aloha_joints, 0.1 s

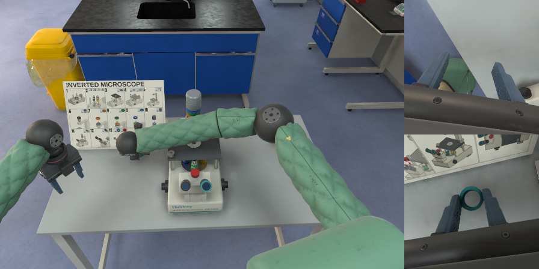R joints 103 -16 -112 73 -105 69 96, 783 414 45, 54 0 -84, 0 -100 0, 34. L joints -18 85 36 122 96 -108 80, 527 585 202, 0 0 -100, 76 -65 0, 67. Torso joints 579. Camera -24 206 950, 71 -5 -71, -6 -100 2
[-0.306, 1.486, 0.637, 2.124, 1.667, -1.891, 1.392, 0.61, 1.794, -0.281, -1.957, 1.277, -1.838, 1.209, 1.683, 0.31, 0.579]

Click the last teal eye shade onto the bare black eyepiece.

[-0.306, 1.485, 0.637, 2.125, 1.667, -1.892, 1.392, 0.61, 1.873, -0.246, -1.933, 1.400, -1.857, 1.255, 1.755, 0.21, 0.579]
